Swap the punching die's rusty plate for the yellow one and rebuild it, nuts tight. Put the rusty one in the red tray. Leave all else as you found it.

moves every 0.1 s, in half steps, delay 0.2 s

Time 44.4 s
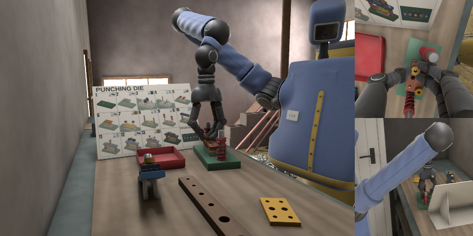C508 R525543458500600500593500537009t500484675i515517677m485515677e512422562

R500492500500536502500t500497499i500503499m500504499
R500494502500572502500i500503499e493510506
R502496501500592500500t500498500
R502498501500598500500e487516507
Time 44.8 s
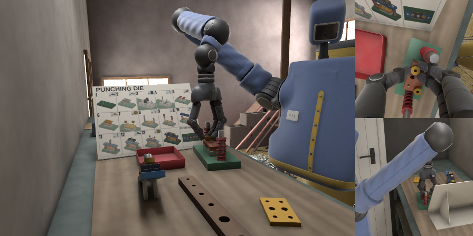C508 R524542458500600500594500534016t500480675i515520677m485519677e511423562

R502500501500600500500t500499501i500501501m500502501
R504498501500600500500t500497501i500502501e489512505
R505498503500600500500t500502501i500498501m500498501
R505500503502598500500i500496501e488514503
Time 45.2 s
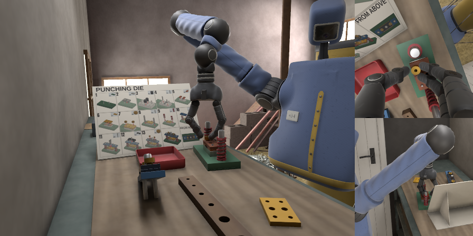C508 R524542458500600500594500466020t500478675i515522677m485520677e509425563

R504502501501574498500t500503501m500496501
R503502497500534500500t500504500i500495500m500496500
R503500497500492500500t500499500i500499499m500499500
R504498499500458500500t500507497i500493497m500495497e503496503
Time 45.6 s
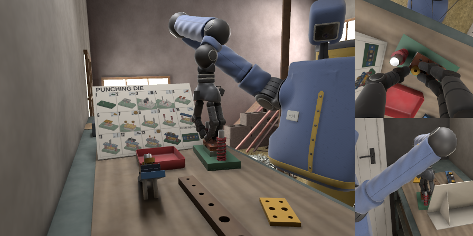C508 R525542459500600500553500415017t500480676i515520678m485519678e507428563

R501498498500430500500t500514494i500488496m500490496
R501498498498412500500t500521491i500483494m500485494e507492502
R501498498500402500500t500520491i500484494m500485494
R501496498500400502500t500522490i500483493m500484494e508490500
